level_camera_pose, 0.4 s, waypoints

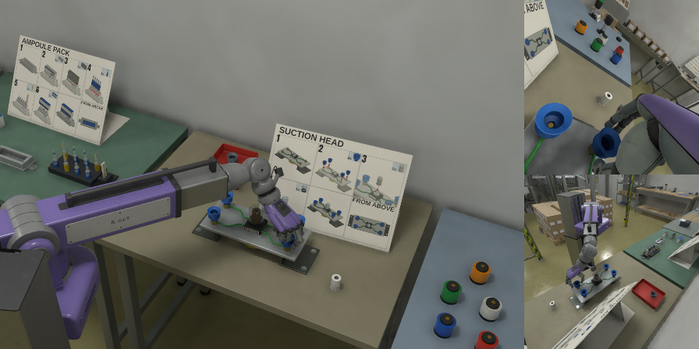R 112 1285 1261, 0 100 0, 77 0 -64, 43, tips 16 16 121, 24 75 123, 8 74 122, -8 29 67, -17 31 58. Camera 1392, 2 64 77, 100 -3 0
R528821565500600500577500436043t500500500i500500500m500500500r500500500l500500500

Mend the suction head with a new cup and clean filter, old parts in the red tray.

R528821565500600500577500436051t500497500i499505500m499507500r500502509l500501511
